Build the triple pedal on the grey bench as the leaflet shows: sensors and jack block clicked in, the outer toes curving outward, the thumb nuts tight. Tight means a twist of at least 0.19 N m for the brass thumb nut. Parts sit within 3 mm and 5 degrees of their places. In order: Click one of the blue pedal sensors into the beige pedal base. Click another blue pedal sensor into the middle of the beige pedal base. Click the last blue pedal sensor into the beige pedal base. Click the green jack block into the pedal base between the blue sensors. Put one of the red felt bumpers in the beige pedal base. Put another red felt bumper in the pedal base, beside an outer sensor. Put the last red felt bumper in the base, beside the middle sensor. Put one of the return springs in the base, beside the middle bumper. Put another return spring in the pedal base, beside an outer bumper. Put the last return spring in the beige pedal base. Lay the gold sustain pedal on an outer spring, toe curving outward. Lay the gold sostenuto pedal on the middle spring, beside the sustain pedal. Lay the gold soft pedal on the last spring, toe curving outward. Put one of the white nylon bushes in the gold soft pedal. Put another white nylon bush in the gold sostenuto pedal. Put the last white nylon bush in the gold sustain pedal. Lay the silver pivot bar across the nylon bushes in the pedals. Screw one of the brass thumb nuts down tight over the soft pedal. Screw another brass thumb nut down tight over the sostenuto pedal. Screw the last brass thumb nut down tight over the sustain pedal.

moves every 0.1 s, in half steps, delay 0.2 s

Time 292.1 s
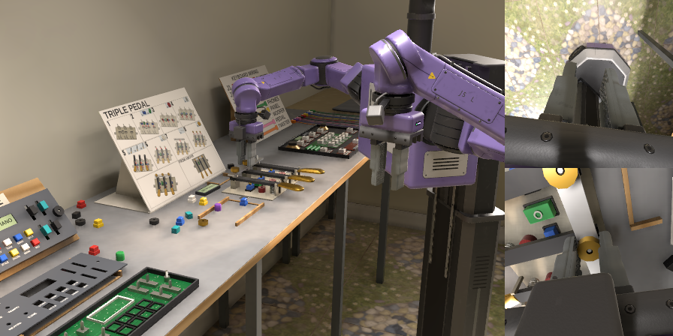C517 R499637694500600500420500560023e564574748 L563588499500600500424500566027e635574490

hold
hold
hold
R500498502500476500510
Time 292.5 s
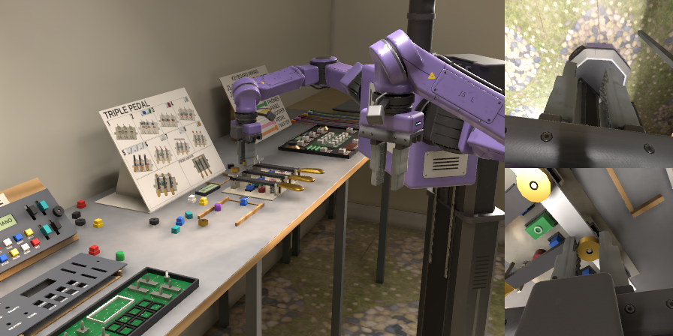C517 R499637694500600500436500577023e563573748 L563588499500600500424500566027e635574490

R500498502500450500500
R502500500500414500500
R502502500500388500500
R500500500500372500500
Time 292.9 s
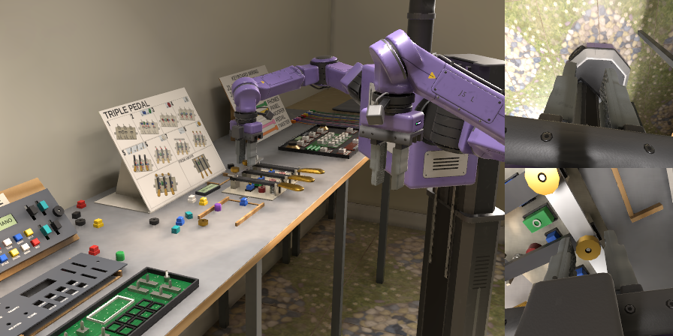C517 R499637695500600500418500557033e563573748 L563588500500600500425500566027e635574490

R500500500500370500500
R500498500500370500500
R500500500500368500500
R500500500500368500500
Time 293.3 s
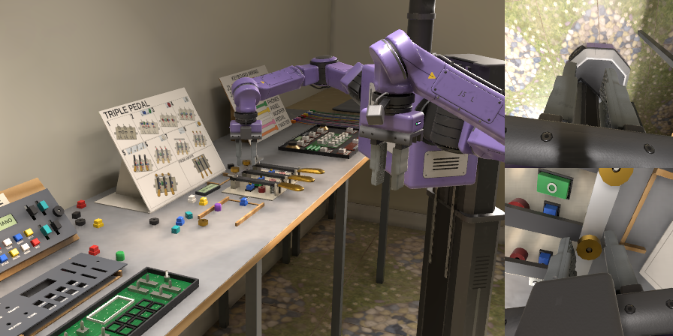C517 R499637695500600500400500490033e563573748 L563588499500600500425500566027e635574490

R500500500500368500500
R500500500500368502500
R500500500500368502500
R500500500500368500500
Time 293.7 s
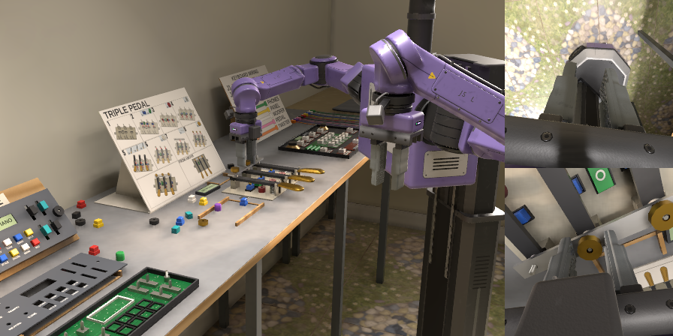C517 R499637695500600500441500420033e563573748 L563588499500600500424500566027e635574490

R500500500500370500500
R500500500500370500500
R500500500500368500500
R500498500500368500500
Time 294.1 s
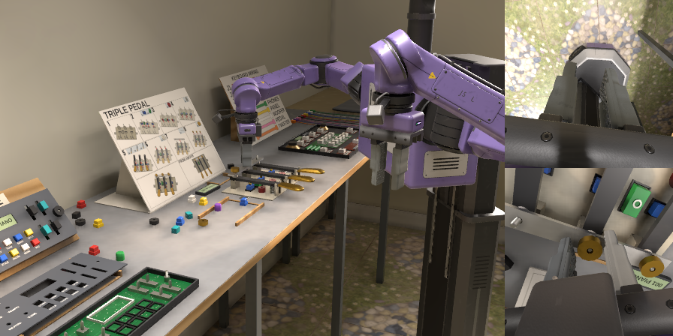C517 R499637695500600500529500404033e563573748 L563588499500600500424500566027e635574490

R500500500500368500500
R500500500500370500500
R500500500500368500500
R500498500500368498500
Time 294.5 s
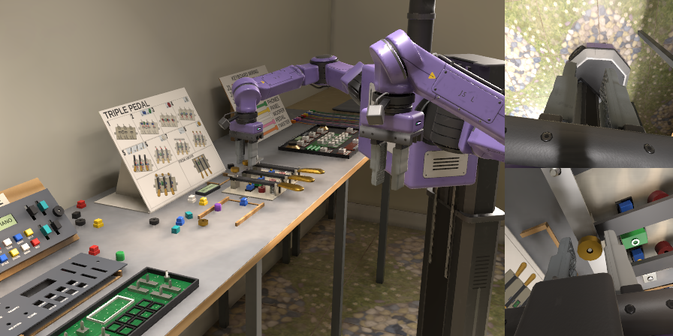C517 R499637695500600500591500458033e563573748 L563588499500600500424500566027e635574490

R500500500500368498500
R500500500500370500500e500504502
R500500500498370500500
R502500500500368500500
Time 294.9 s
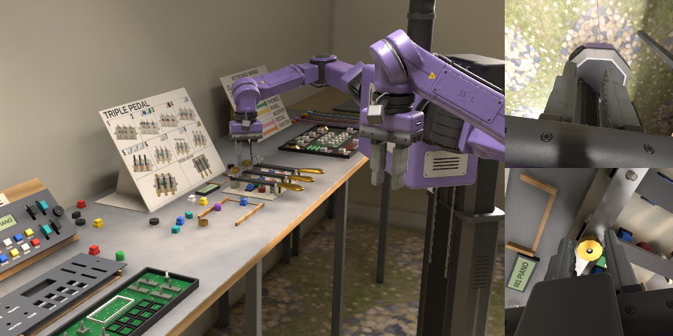C517 R499637695500600500596500529033e563572748 L563588499500600500424500566027e635574490

R500500500500372500500
R500500500500398500500
R500500500500432500500
R500500500500466500500
